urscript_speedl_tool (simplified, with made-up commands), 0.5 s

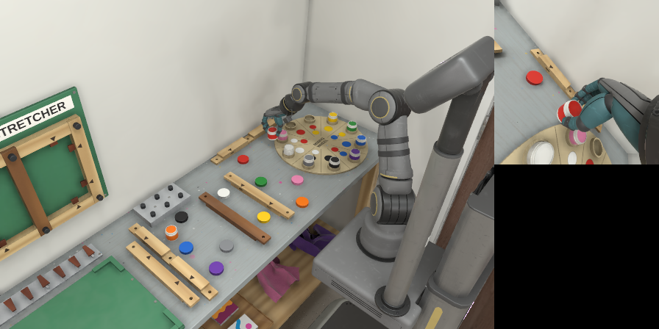R 79 932 1256, 0 100 -1, -80 0 60, 29, tips 13 17 105, 18 60 105, 3 59 105. Base. Camera 1019, -1 65 76, 100 1 0

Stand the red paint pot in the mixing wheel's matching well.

speedl(in_tool([-0.224, 0.043, 0.011, -0.01, -0.01, 0.49]), a=5)
rq_move(209)
set_thumb([0.000, 0.000, 0.000])
set_index([0.000, 0.000, 0.000])
set_middle([0.000, 0.000, 0.000])
set_base([0.000, 0.000, 0.000])
